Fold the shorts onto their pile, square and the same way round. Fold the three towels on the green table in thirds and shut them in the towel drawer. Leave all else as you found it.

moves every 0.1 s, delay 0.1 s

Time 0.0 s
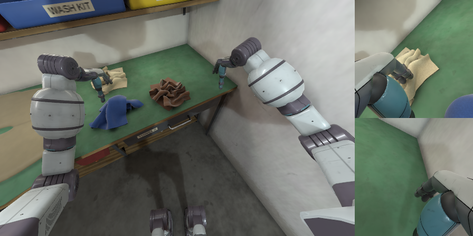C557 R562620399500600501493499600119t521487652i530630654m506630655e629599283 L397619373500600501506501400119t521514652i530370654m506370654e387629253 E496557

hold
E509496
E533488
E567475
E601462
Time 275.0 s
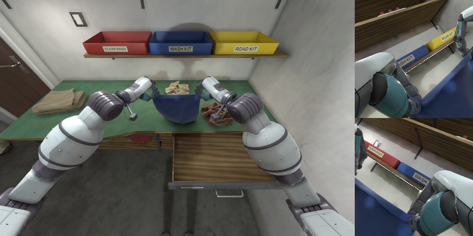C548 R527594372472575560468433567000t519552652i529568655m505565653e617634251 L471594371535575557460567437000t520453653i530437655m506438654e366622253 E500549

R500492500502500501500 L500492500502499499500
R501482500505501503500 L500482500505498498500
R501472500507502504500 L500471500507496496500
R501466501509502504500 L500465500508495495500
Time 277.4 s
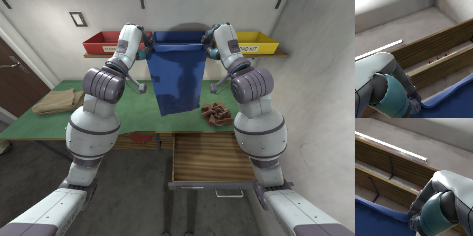C548 R527539377470531590491405529000t519552652i529568655m506565653e593639269 L471539377530531590490595470000t520452653i530437655m506438654e400637270 E500549

hold
hold
hold
hold
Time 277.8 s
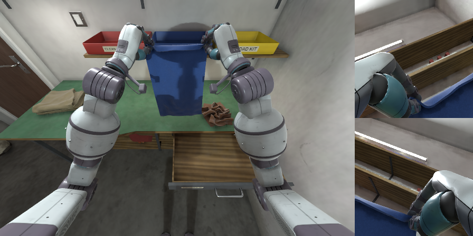C548 R527539378470531590491405529000t519552652i529568655m506565653e593639269 L471539377530531590490595470000t520452653i530437655m506438654e400637270 E500549

hold
hold
hold
hold
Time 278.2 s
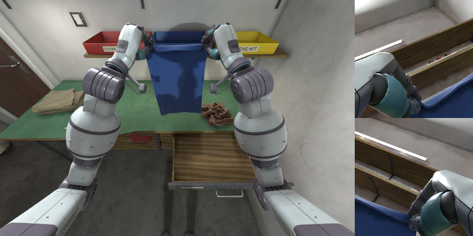C548 R527539378470531590491405529000t519552652i529568655m506565653e593639269 L471539377530531590490595470000t520452653i530437655m506438654e400637270 E500549

hold
hold
hold
hold
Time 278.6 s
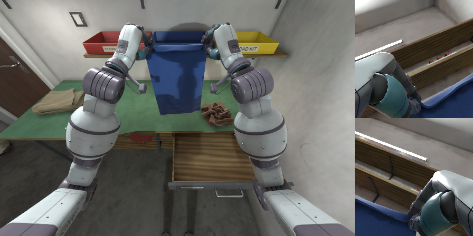C548 R527539378470531590491405529000t519552652i529568655m506565653e593639269 L471539377530531590490595470000t520452653i530437655m506438654e400637270 E500549

hold
hold
hold
hold
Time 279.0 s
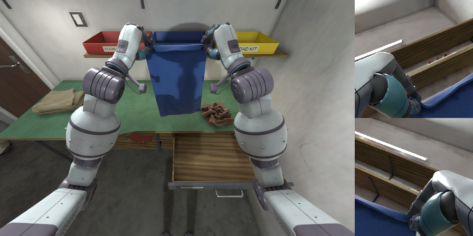C548 R527539378470531590491405529000t519552652i529568655m506565653e593639269 L471539377530531590490595470000t520452653i530437655m506438654e400637270 E500549

hold
hold
hold
hold
